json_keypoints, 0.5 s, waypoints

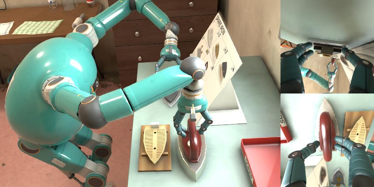R 557 -396 105, 0 0 -100, -100 0 0, 38, tips 0 -28 145, 12 27 147, -12 27 146. L 492 47 23, -9 -79 -61, 99 -5 -9, 77, tips 0 48 145, 12 -47 147, -12 -46 146. Base. Camera 491 -1167 830, -9 80 -59, 99 4 -9
{"right": {"points": [557.0, -396.2, 225.4, 585.8, -396.3, 105.3, 527.5, -396.2, 105.5], "thumb": [0.0, -28.5, 145.5], "index": [11.5, 27.2, 147.1], "middle": [-11.5, 26.6, 146.2]}, "left": {"points": [502.8, 141.3, 96.2, 539.9, 44.6, 18.7, 443.5, 49.0, 27.6], "thumb": [0.0, 47.8, 145.4], "index": [11.5, -46.9, 146.8], "middle": [-11.5, -45.5, 146.4]}, "base": [0.0, 0.0, 0.000]}

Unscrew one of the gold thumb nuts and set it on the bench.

{"right": {"points": [556.7, -383.1, 251.3, 581.0, -382.6, 131.1, 530.4, -384.0, 131.5], "thumb": [0.0, -24.0, 145.5], "index": [11.5, 21.7, 146.1], "middle": [-11.5, 23.1, 146.2]}, "left": {"points": [502.3, 141.5, 89.8, 531.7, 45.5, 12.2, 450.1, 49.4, 19.9], "thumb": [0.0, 43.8, 145.3], "index": [11.5, -38.4, 146.7], "middle": [-11.5, -45.9, 146.4]}}
